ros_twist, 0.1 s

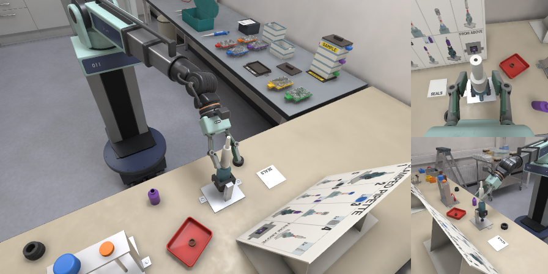R 852 149 180, 78 -6 -62, -7 -100 0, 52. Base. Camera 1156 -105 681, -59 35 -72, 49 87 3

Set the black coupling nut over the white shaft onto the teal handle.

twist: {linear: {x: -0.045, y: 0.001, z: 0.031}, angular: {x: 0.00, y: 0.00, z: 0.00}}
gripper: {position: 0.052}
cmd_vel: {linear: {x: 0.000, y: 0.000}, angular: {z: 0.00}}
